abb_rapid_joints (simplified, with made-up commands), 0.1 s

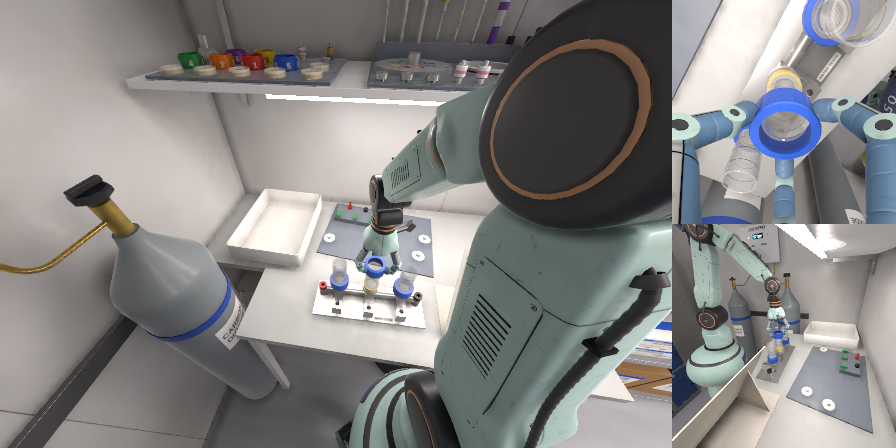R joints 19 3 131 2 42 -166, 318 -111 204, 0 0 -100, -82 57 0, 51, tips 0 -32 145, 30 17 146, -30 18 146. Torso joints 318. Base. Camera 40 170 724, 63 -35 -69, -48 -87 0
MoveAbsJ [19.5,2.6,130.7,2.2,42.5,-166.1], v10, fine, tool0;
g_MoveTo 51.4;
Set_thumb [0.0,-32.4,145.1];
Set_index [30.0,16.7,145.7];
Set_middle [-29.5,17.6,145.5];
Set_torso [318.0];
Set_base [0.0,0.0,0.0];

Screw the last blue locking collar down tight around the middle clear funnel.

MoveAbsJ [19.4,4.2,131.7,2.3,39.8,-166.2], v100, fine, tool0;
g_MoveTo 36.7;
Set_thumb [0.0,-1.4,130.2];
Set_index [-9.5,-6.7,119.7];
Set_middle [9.9,-3.8,120.7];
Set_base [0.1,-0.1,0.0];
